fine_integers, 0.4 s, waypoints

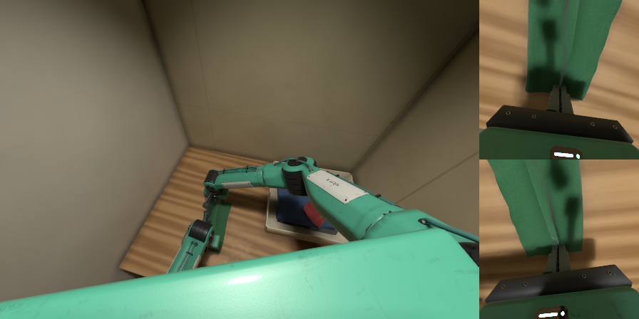R 547 37 16, 1 0 -100, 33 95 0, 2. L 338 94 14, 0 0 -100, -32 -95 0, 2. Base. Head -9 52. Camera 129 -11 881, 61 -9 -79, -15 -99 0
54675,3665,1563,5184,30904,1,219,33832,9414,1384,-30981,5039,44,219,0,0,0,-1506,9019

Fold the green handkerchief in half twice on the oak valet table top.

54482,2997,1407,5188,30903,5,1832,33616,8791,1213,-30971,5037,69,1763,1,-8,12,-1488,9048
